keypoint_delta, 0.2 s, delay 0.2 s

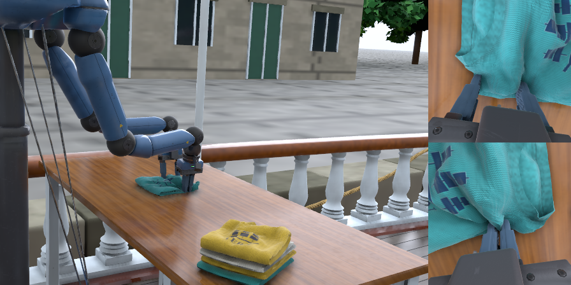R -75 594 2014, -8 98 16, 85 -1 52, 8. L -151 592 2165, 8 98 -20, -86 -3 -51, 56. Base. Camera 612, 1 20 98, 100 -6 0

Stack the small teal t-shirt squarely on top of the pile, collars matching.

R499507500502500500495501495 L496505497504500504487502494 B500500500
